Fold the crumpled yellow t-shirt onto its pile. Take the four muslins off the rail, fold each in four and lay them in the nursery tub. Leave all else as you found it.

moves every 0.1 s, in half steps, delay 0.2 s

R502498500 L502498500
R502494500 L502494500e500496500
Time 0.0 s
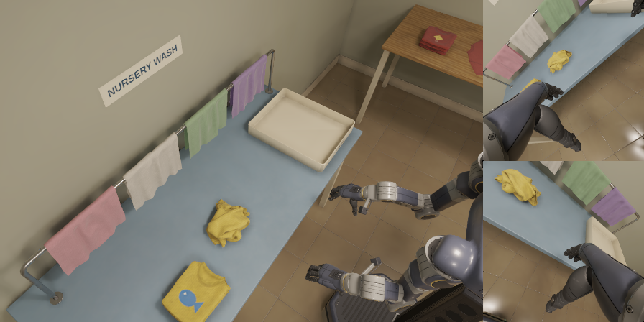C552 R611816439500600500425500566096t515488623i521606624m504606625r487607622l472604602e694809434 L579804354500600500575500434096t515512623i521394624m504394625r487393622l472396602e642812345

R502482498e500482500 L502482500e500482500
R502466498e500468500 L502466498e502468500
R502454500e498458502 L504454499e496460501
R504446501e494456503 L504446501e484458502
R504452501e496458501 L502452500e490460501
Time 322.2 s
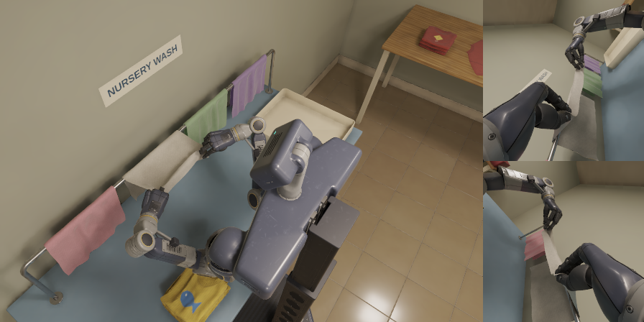C552 R467765466429571499443442442000t515540625i523547625m504549627r490543556l478542551e523804443 L431765415479571568463558428000t515461625i523451625m506448627r490457555l478458551e469804369

R518428488490506503500e482476556 L518428486505494491500e441476492
R516428488490506503500e481470562 L516428488505494491500e437470489
R516426488490506503500e485464567 L514428490505494491500e433464485
R516426490490506501500e486456569 L514426490505496491500e432458480
R513426492490506501500e490450571 L514424490505496493500e433450477
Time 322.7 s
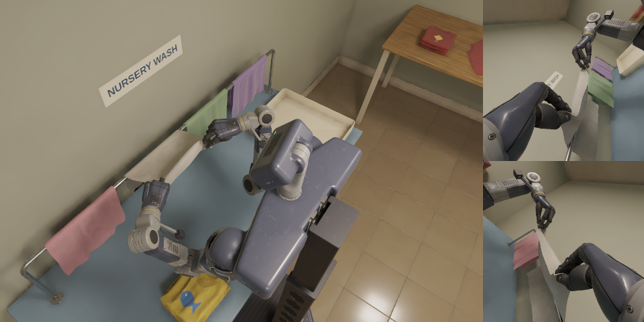C552 R471745463428570496441436451000t515540625i523547625m504549627r490543556l478542551e518796460 L435745412481569569472564428000t515460625i523451625m506449627r490457555l478458551e452796367

R511424493490504503500e496446572 L511424491505494493500e433446473
R509434495492504503500e501450563 L509434493503494492500e443450472
R506462497e503472535 L506462497503496494500e470472484
hold
hold
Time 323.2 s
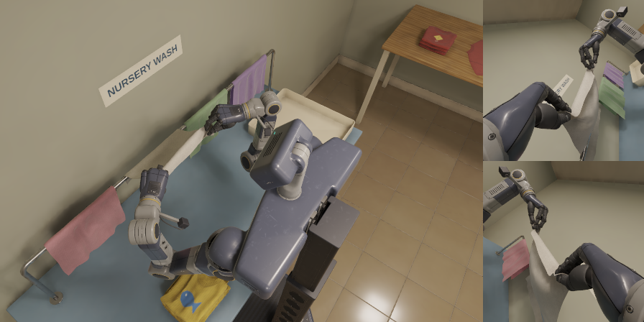C552 R473726461427569494439432459000t515540625i523547625m504549627r490543556l478542551e517783477 L437726410482569570480568429000t515460625i523451625m506449627r490457555l478458551e437783360

hold
hold
hold
L501500496
hold
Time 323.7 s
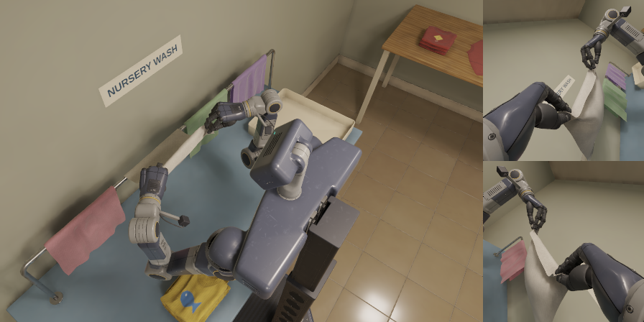C552 R474726461427568494439432459000t515540625i523547625m504549627r490543556l478542551e517783477 L438726411482568571481568430000t515460625i523451625m506449627r490457555l478458551e437783360

hold
hold
hold
B493500500
B479500500
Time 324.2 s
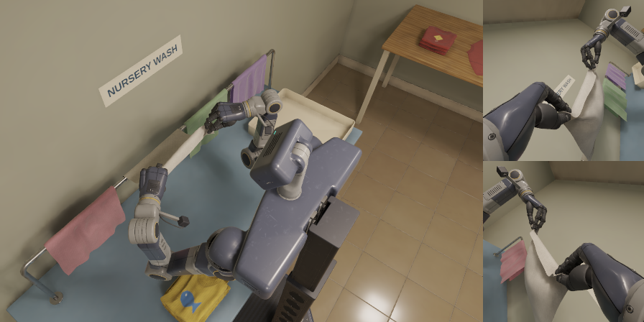C552 R474726461427568494439432459000t515540625i523547625m504549627r490543556l478542551e517783477 L437726410482568571481568430000t515460625i523451625m506449627r490457555l478458551e437784360

B464499500
B453499500
B449499500
L506498497 B451499500
B460499500
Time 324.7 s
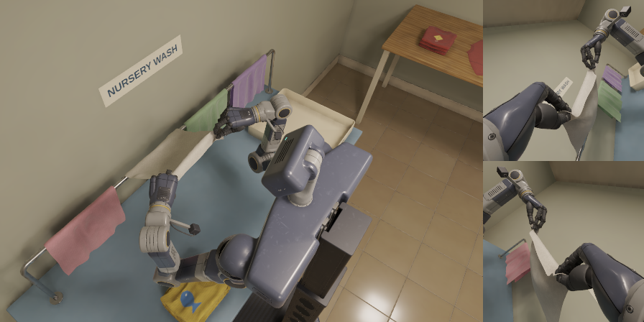C552 R488726451427568494440432459000t515540625i523547625m504549627r490543556l478542551e533783466 L452726400482568571481568430000t515460625i523451625m506449627r490457555l478458551e453783349

B474499500
B491498500
B500494500
B502485500
B501473501
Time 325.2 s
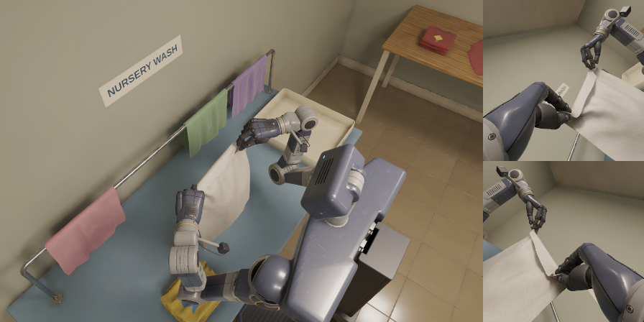C552 R501725442427568494440432459000t515540625i523547625m504549627r490543556l478542551e544783460 L465726392482568571481569430000t515460625i523451625m506449627r490457555l478458551e464784343

B500463501
B499455500
B499448500
B500443500
B500439501
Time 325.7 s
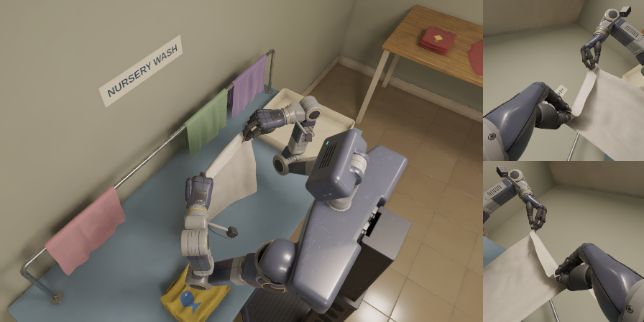C552 R512725458427568494440432459000t515540625i523547625m504549627r490543556l478542551e556783477 L475726408482568571481568430000t515460625i523451625m506449627r490457555l478458551e476784360

B500437501
B501437500
B501438500
B500442501
B500447501
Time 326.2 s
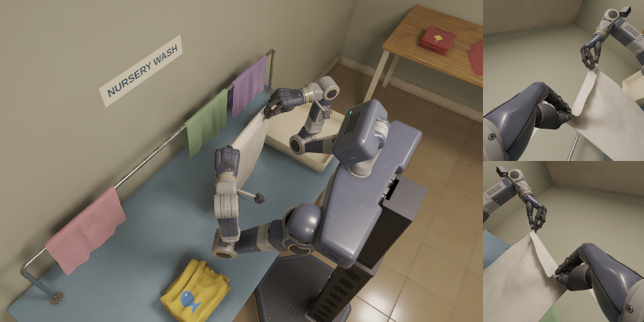C552 R531726487427568494440432459000t515540625i523547625m504549627r490543556l478542551e576783505 L495726436482568571481568430000t515460625i523451625m506449627r490457555l478458551e496784388

B500454500
B500462500
B500471500
B500481500
B500491500
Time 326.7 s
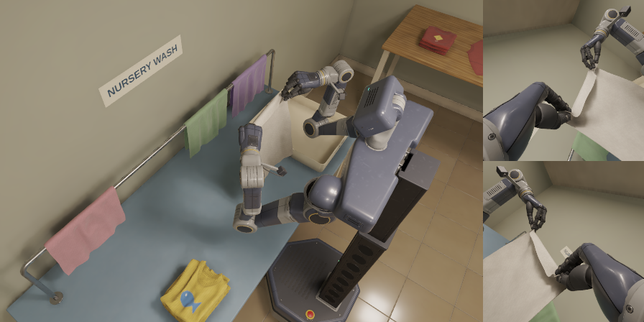C552 R546726508427568493440432459000t515540625i523547625m504549627r490543556l478542551e590783525 L510726458482568571481568429000t515460625i523451625m506449627r490457555l478458551e510784407

hold
hold
hold
hold
hold
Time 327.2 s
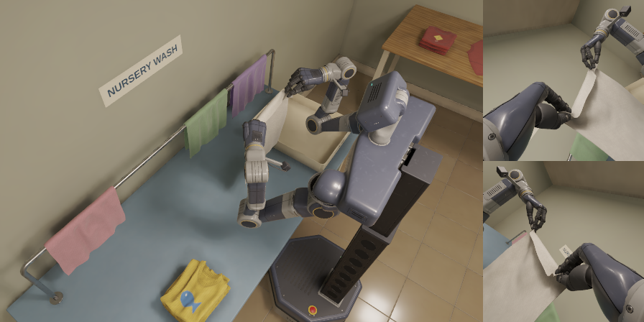C552 R547726510427568494440432458000t515540625i523547625m504549627r490543556l478542551e591783527 L511726459482568571482569430000t515460625i523451625m506449627r490457555l478458551e512784409

hold
hold
hold
hold
hold
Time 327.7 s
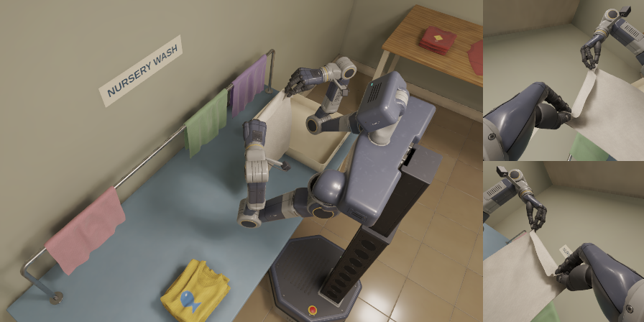C552 R548726511427568494440432459000t515540625i523547625m504549627r490543556l478542551e591783527 L512726460482568571481568429000t515460625i523451625m506449627r490457555l478458551e512784409

hold
hold
hold
hold
hold
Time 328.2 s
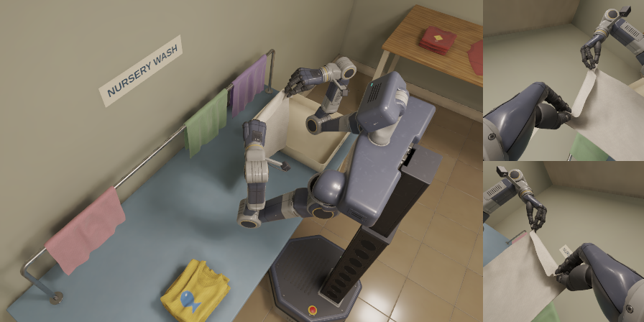C552 R548726510427568494440432459000t515540625i523547625m504549627r490543556l478542551e591783527 L512726460482568571481568429000t515460625i523451625m506449627r490457555l478458551e512784409

hold
hold
hold
hold
hold
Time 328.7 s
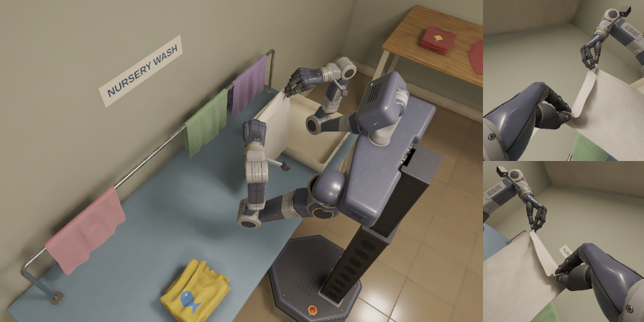C552 R548726510427568494440432459000t515540625i523547625m504549627r490543556l478542551e591783527 L512726460482568571481568429000t515460625i523451625m506449627r490457555l478458551e512784409

hold
hold
hold
hold
hold
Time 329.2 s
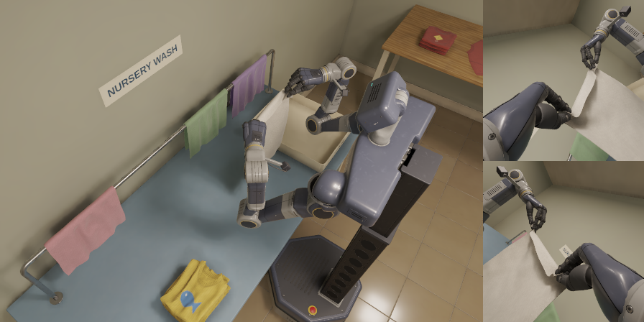C552 R548726510427568494440432459000t515540625i523547625m504549627r490543556l478542551e591783527 L512726460482568571481568429000t515460625i523451625m506449627r490457555l478458551e512784409

hold
hold
hold
hold
hold
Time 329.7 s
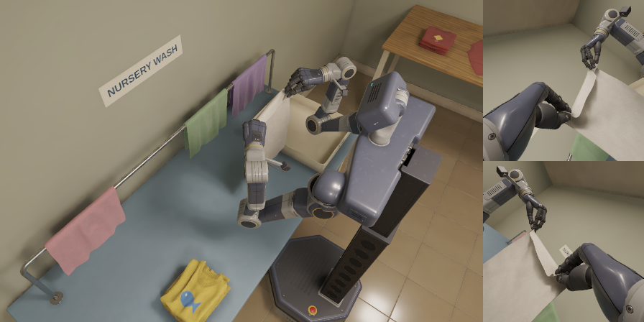C552 R548726510427568494440432459000t515540625i523547625m504549627r490543556l478542551e591783527 L512726460482568571481568429000t515460625i523451625m506449627r490457555l478458551e512784409

hold
hold
hold
hold
hold
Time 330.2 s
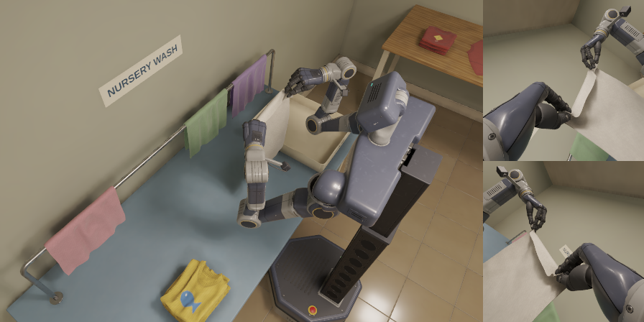C552 R548726510427568494440432459000t515540625i523547625m504549627r490543556l478542551e591783527 L512726460482568571481568429000t515460625i523451625m506449627r490457555l478458551e512784409

hold
hold
hold
hold
hold
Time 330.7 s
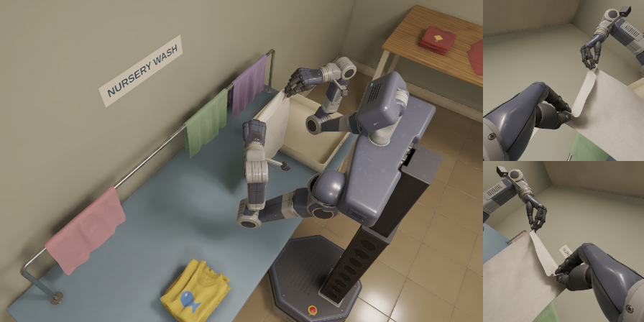C552 R548726510427568494440432459000t515540625i523547625m504549627r490543556l478542551e591783527 L512726460482568571481568429000t515460625i523451625m506449627r490457555l478458551e512784409

hold
hold
hold
hold
hold
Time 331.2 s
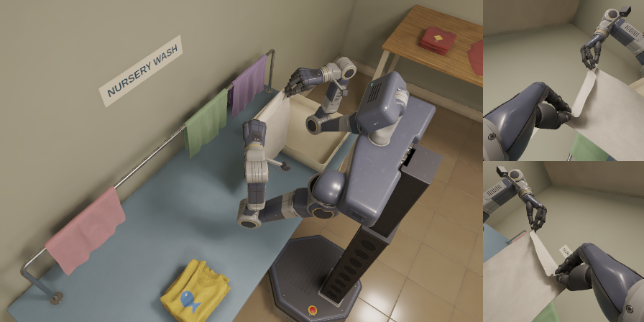C552 R548726510427568494440432459000t515540625i523547625m504549627r490543556l478542551e591783527 L512726460482568571481568429000t515460625i523451625m506449627r490457555l478458551e512784409

R505504497 L505504497
R520526485e533530494 L520524485e518528470
R538548475e566554489 L536548473e538550457
R540558473e574564474 L538556471
R534558476 L532558476
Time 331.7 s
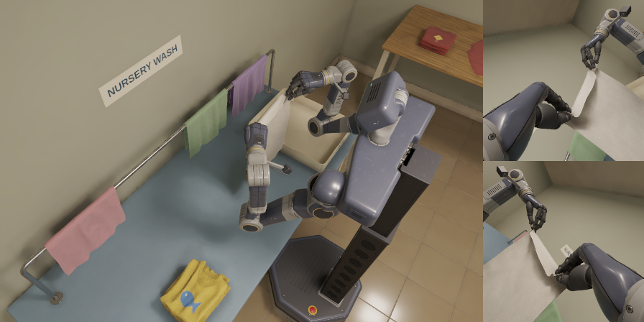C552 R551732508427568494439432459000t515540625i523547625m504549627r490543556l478542551e598789525 L515732457482568571482568429000t515460625i523451625m506449627r490457555l478458551e516790404

R524558485 L522560485
R516560490 L514560490
R509560495 L507558493498502500500
R502560498500500498500 L503558496
R493560505501502496500 L493558505496500501500
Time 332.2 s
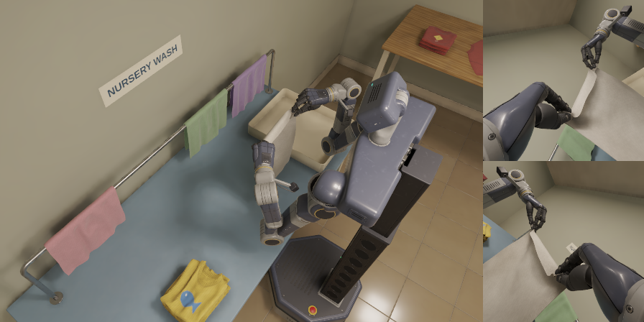C552 R557748504427568494440432459000t515540625i523547625m504549627r490543556l478542551e613805508 L521748453482568571481569430000t515460625i523451625m506449627r490457555l478458551e537805400

R484558510501502494500 L484558512494498501500
R475558517503502494500 L475558519492498499500
R471556522503502494500 L471558522492498499500
R469552522501500494500 L469554522494498499500
R469550522501500494500 L469550520494500499500
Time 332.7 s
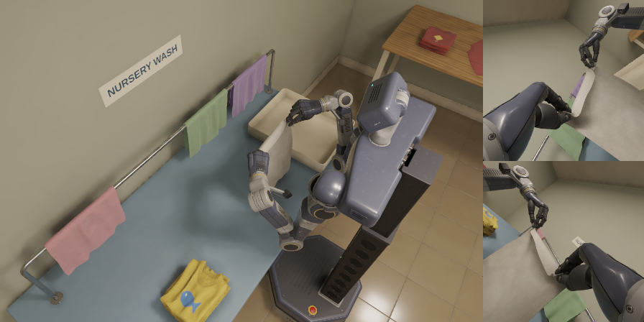C552 R552765508430572495436435459000t515540625i523547625m504549627r490543556l478542551e622811492 L515765457482572567482565426000t515460625i523451625m506449627r490457555l478458551e554810399

R468548524501500494500 L467546522494502499500
R466546526499498494500 L464544525494500499500
R464544527499498494500 L462544527494500497500
R462542529501500494500 L462544527494500497500
R460542529501500494500 L462542527494500499500
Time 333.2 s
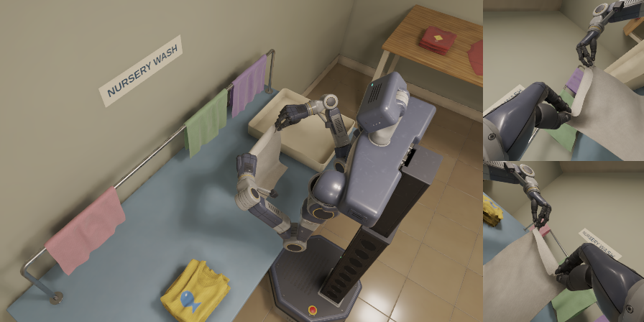C552 R542779515435576494433439458000t515540625i523547625m504549627r490543556l478542551e623811490 L505779464484576563482561423000t515460625i523451625m506449627r490457555l478458551e556810399

R462542529499500496500 L460542527496502499500
R462542527499500496500 L460542527496502497500
R462542527501500494500 L462542527494500497500
R462542529501500494500 L462542529494500499500
R462542529501500496500 L462540529494500499500
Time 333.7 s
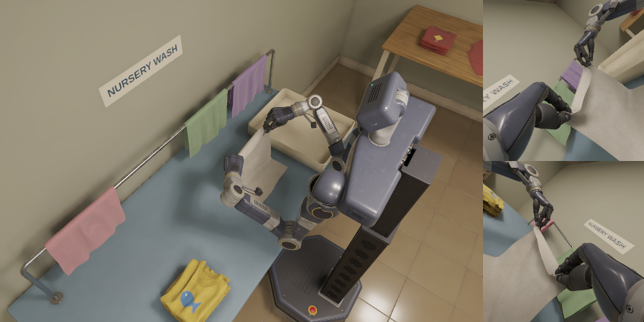C552 R530791523439579493430443458000t515540625i523547625m504549627r490543556l478542551e619810494 L494791472487579559483557420000t515460625i523451625m506449627r490457555l478458551e551809401

R462540529503500496500 L460540527
R462540527503500494500 L460540527496500499500
R462540527501500494500 L462540527494500499500
R460540529501500496500 L462540529494500501500
R459540531501500496500 L460540529496500501500
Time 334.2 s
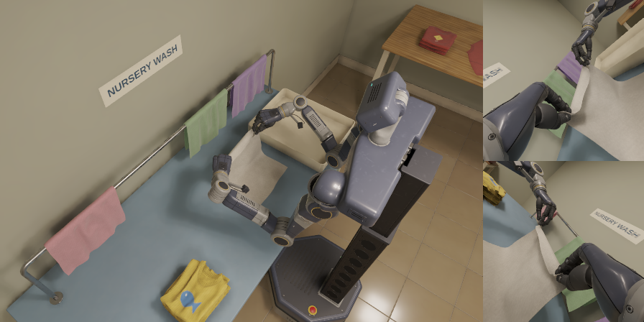C552 R519804531444582493427447457000t515540625i523547625m504549627r490543556l478542551e614808500 L482803480489582555483553417000t515460625i523451625m506449627r490457555l478458551e544807404

R460538529501500494500 L460538529496500499500
R460538529501500494500 L460538529494500499500
R464536527503500496500 L462534527
R480520515 L478520515498498500500
R495504503
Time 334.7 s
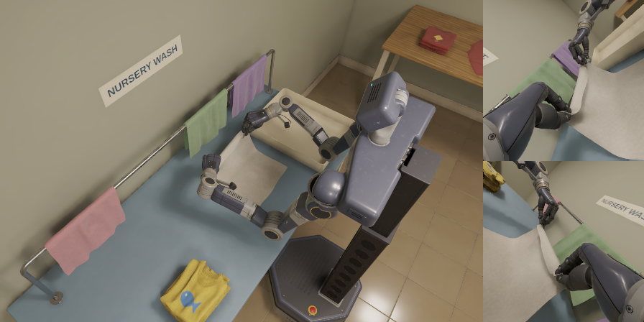C552 R507815539448585492425450456000t515540625i523547625m504549627r490543556l478542551e606803507 L471815489490585552482550415000t515460625i523451625m506449627r490457555l478458551e535803409

L503496496
hold
R502498500
L500500500
hold
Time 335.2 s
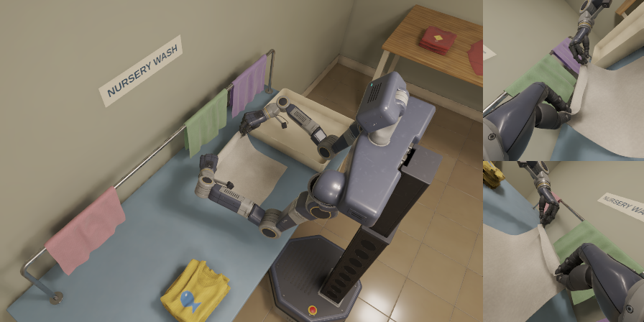C552 R506816540448585493425450456000t515540625i523547625m504549627r490543556l478542551e606803508 L470816489490585551483549415000t515460625i523451625m506448627r490457555l478458551e534802409

hold
hold
R526496489498500500500 L525496483500502500500
R547494480496498497500 L545494470498502498500
R554494477 L551494467498502498500
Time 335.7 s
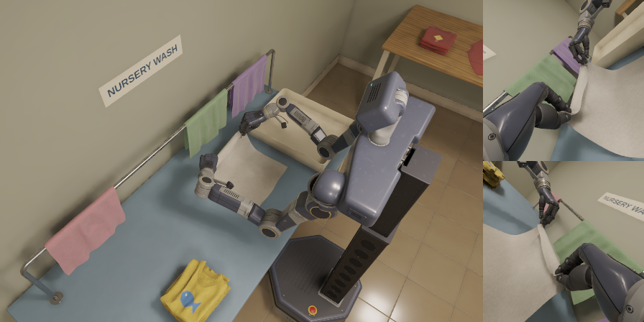C552 R508816539448585492425450456000t515540625i523547625m504550627r490543556l478542551e607804507 L472816488490585551483549415000t515460625i523451625m506448627r490457555l478458551e536803408

R552496477498496500500 L551496467500504498500
R549498479 L549498466501504496500
R549500481496498497500 L547500468
R549504481496496497500 L545504470498502498500
R549506483498496498500 L545508470498504498500
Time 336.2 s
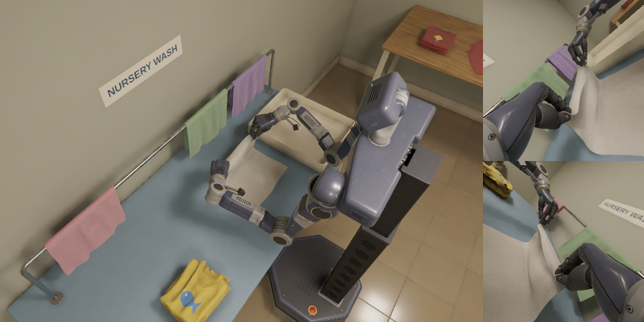C552 R522815533449586489426450456000t515540625i523547625m504550627r490543556l478542551e615808500 L486815479494586551482550415000t515460625i523451625m506448627r490457555l478458551e547808403

R547514482498496498500 L545516470498504498500
R547524482498496498500 L543524468497504495500
R547530484498498498500 L543530470
R545534482499496496500 L542534472498504498500
R543534482 L540534471498504498500
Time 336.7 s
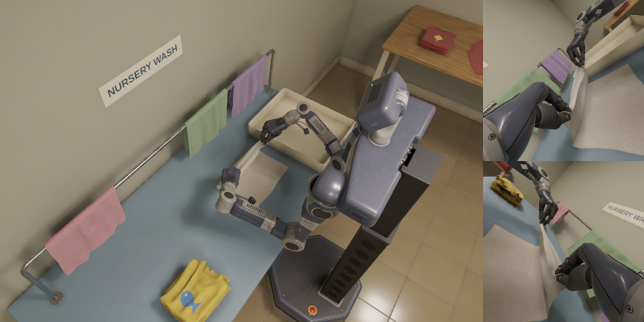C552 R534820528451586486426451454000t515540625i523547625m504550627r490543556l478542551e622810493 L498820472498587550480549415000t515460625i523451625m506448627r490457555l478458551e559811399

R541534483498496498500 L538534471498504498500
R541534483498496498500 L538536471498504498500
R539536483500496498500 L536536473498504500500
R537538483500496498500 L536538475496504499500
R537542483501496496500 L534540474496504499500
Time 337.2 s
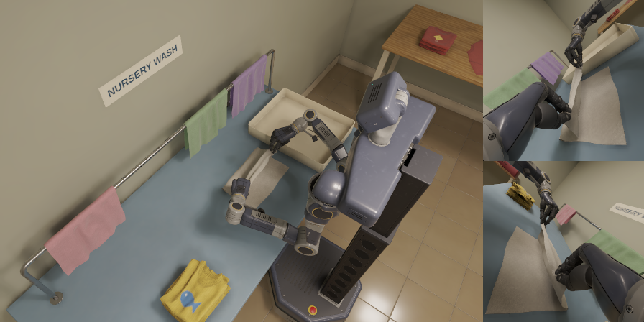C552 R545830522454587483427452451000t515540625i523547625m504550627r490543556l478542551e627812485 L509830464501587549478548415000t515460625i523451625m506448627r490457555l478458551e570812396

R533544482501496496500 L530542476498504500500
R526546485 L525546477498504500500
R524550487 L521550479
R519548491500500500500 L519550482
R513530496 L512532489
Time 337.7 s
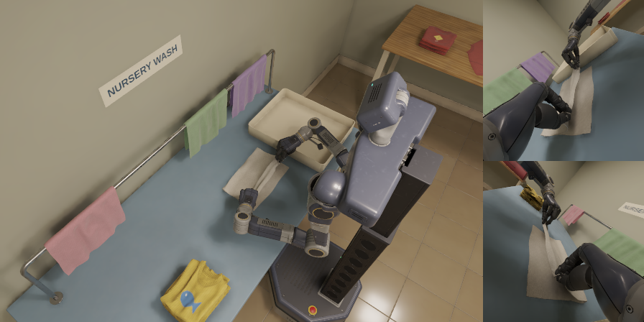C552 R553843517456588481428453449000t515540625i523547625m504550627r490543556l478542551e631812478 L517842459503588547475547415000t515460625i523451625m506448627r490457555l478458551e578811394

hold
hold
hold
R506500497 L501500494
R513502494 L505500491
R517502494 L506502489
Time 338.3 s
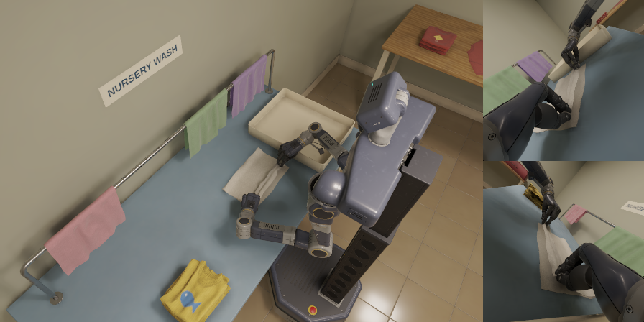C552 R555846516456588481428453449000t515540625i523547625m504550627r490543556l478542551e632811477 L519846458503588547475547415000t515460625i523451625m506448627r490457555l478458551e580811394

R515500494 L506502489
R515500494 L506500489
R515502496 L506500489
R510500499
hold
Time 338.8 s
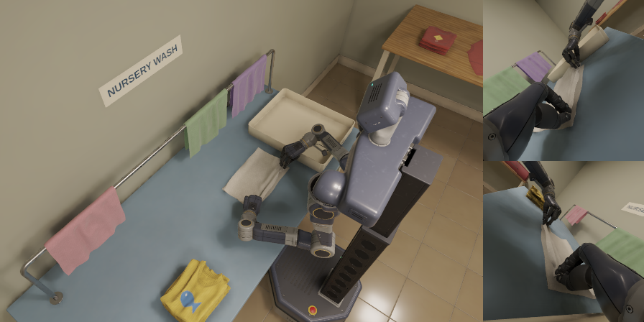C552 R559847514456588481428453449000t515540625i523547625m504550627r490543556l478542551e634811474 L521847455503588547475547415000t515460625i523451625m506448627r490457555l478458551e583810393

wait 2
Rt502519493i498493497 L497500495t502481493m499512494
R503498505t501509496i500501500m501496496r500499502l500499501 L497498494t501490496i500501499m500504496r500502502l501501502
Rt501493499i502514501m502511498r500498506l501498505 Lt500507499i502486502m500490498r500502504l501503504
R503498505t500484500i501522501m502520499r500499506l501497506 L497498495t500517499i501480500m500483498r500502509l500501505
R503498505t501481501i500521501m501519499r500499504l501499506 Lt500520500i500481500m499483499r500501505l500501504
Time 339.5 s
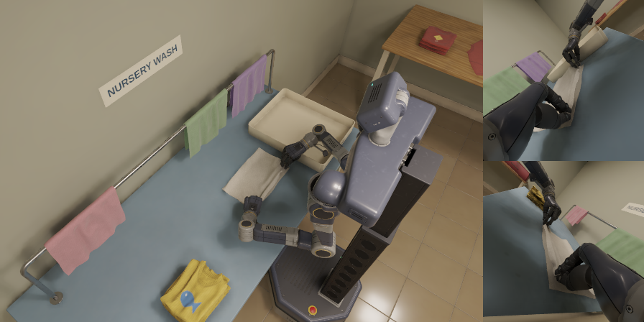C552 R559847514456588481428453449000t514540624i524547625m505552627r490542557l478541552e634811474 L521847455503588547475546415000t515459625i523450625m507446627r490458557l478459552e583810393

Rt500488500i499514499m500511499r500500502 L498498498t500513500m500490500
R502498500i499505500r500500502l500500502 L499498496t500504500m500497500r500500502l500500502
R502498500m500500501r500500502
R504498503m500499500r500500502l500500501 L501498496r500500502l500500502
Rm500499500 Lr500500502
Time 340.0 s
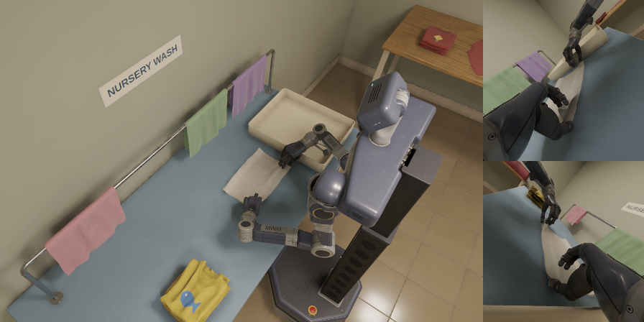C552 R560847515456588481428453449034t515523624i524571626m506572625r490541564l479539559e633811474 L520847454503588547475546415034t515478624i524429626m506429625r490459564l478460557e582810394

Rr500499501
Rr500499501 Ll501500501
hold
Ll501501501
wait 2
R510474514t500497500i500503499m500503500 L488478482t500503500i500497499m500497500
R519450525 L478458467
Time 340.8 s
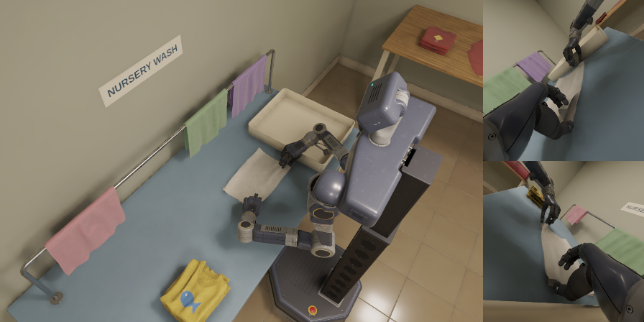C552 R560847515456588481428453449034t515522624i524571626m506571625r490540566l478539560e633811474 L520846454503588547475546415034t515477624i524429626m506429625r490459567l479461560e582810394

R514446516503498496500i500502500 L481454477496502499500i500498500
R506454503503496492500m500501500 L486456496492504499500
R494456487504494488500 L483454518488506500500
R485458476506492485500 L477454537484508502500
R478462469506492485500 L469458550484508502500
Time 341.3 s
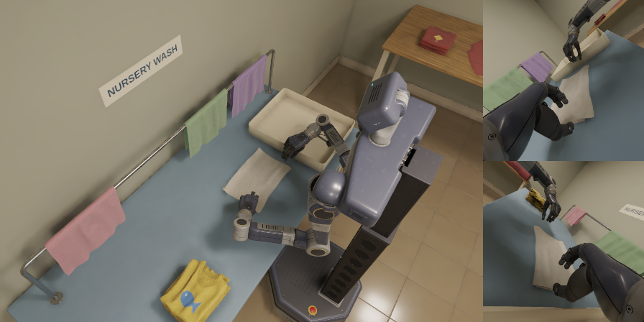C552 R562834518461590482427458446039t515519624i524574626m506574625r490540566l478539560e631811478 L515834451504591542473542413039t515480624i524426625m506426625r490459567l479461560e575811395

R475466464506492485500 L466462556484508502500
R475474462506492485500 L468470558484508502500
R477484462506492485500 L474480557484506502500
R476492466506492487500 L480490554486506502500
R478496469507494491500 L487496553490506503500
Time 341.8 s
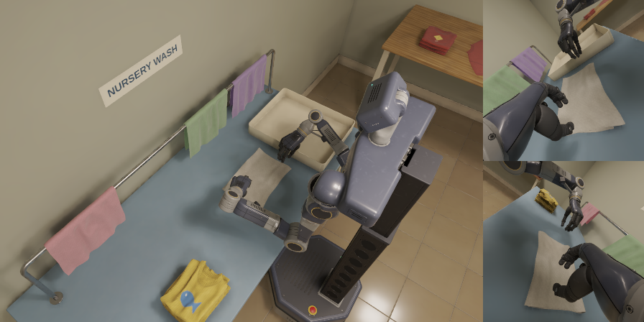C552 R556826509477596486426473438039t515519624i524574626m506574625r490540566l478539560e630812481 L506826466506596526466526410039t515480624i524426625m506426625r490459567l479461560e555810401

R480500469507494493500 L490498555491506505500
R480500469505494491500 L494500558489506505500
R480502469505494491500 L498502560489506505500
R480506469507494491500 L499506563489506505500
R480508469507494491500 L503508565490504503500
